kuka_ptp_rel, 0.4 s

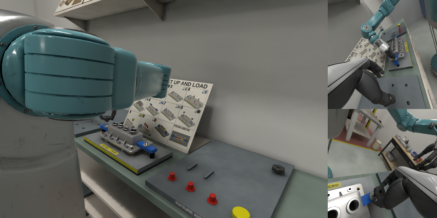R joints 91 -9 -84 49 112 -70 -60, 478 150 104, 0 0 -100, -38 93 0, 17, tips 15 25 124, 15 70 125, 6 45 63. L joints 76 69 -48 94 109 -84 -42, 476 348 206, 0 0 -100, -40 92 0, 65, tips 15 -7 125, 21 -87 125, 4 -87 125. Torso joints 292. Base. Camera -76 -456 355, 84 49 -25, 51 -86 4

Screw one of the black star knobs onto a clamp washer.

R: PTP_REL {A1 -0.90, A2 -0.18, A3 -0.17, A4 -0.49, A5 -0.45, A6 0.41, A7 -0.63}
R: GRIP(2.4)
L: GRIP(64.7)
